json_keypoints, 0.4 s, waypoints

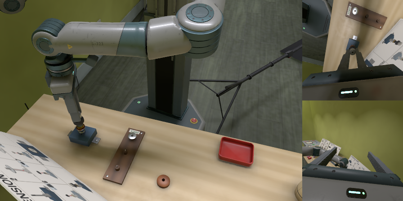R 520 -172 1388, 69 72 -7, 72 -69 0, 128. L 628 15 915, 1 0 -100, 82 57 0, 23. Camera 989 467 1463, -64 -34 -69, -45 89 -2
{"right": {"points": [437.0, -258.2, 1396.9, 466.8, -120.6, 1388.7, 573.3, -223.3, 1388.0]}, "left": {"points": [626.8, 15.5, 1035.0, 645.3, 27.8, 915.1, 609.7, 2.9, 914.9]}}

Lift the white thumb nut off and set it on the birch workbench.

{"right": {"points": [437.1, -257.6, 1396.9, 466.9, -120.0, 1388.7, 573.5, -222.8, 1388.1]}, "left": {"points": [613.9, -3.3, 1057.4, 623.7, -0.2, 937.4, 604.7, -6.6, 937.4]}}
